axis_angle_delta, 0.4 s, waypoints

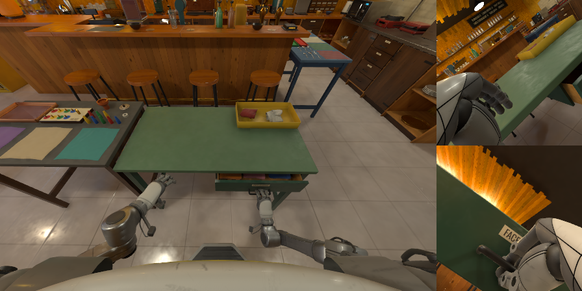R 471 -236 679, 90 1 -43, 43 1 90, 0, tips 18 46 133, 26 52 134, 7 51 133, -12 54 129. L 391 225 875, 39 -13 -91, -86 30 -41, 80, tips 11 -3 134, 25 -99 136, 6 -99 135, -11 -100 131. Base. Head 0 50. Camera 128 0 1515, 64 0 -77, 0 -100 0

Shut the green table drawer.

right position: 1.9 0.0 -0.1; rotation: 0.37 0.78 -0.50 0.2; thumb: 0.4 3.1 -1.6; index: -0.6 -1.6 -0.8; middle: -0.1 -0.6 -0.3; ring: 0.0 0.0 0.0
left position: 0.0 0.0 0.0; gripper: 8.0; thumb: 0.0 0.0 0.0; index: 0.0 0.0 0.0; middle: 0.0 0.0 0.0; ring: 0.0 0.0 0.0
base: 0.0 0.0 0.0
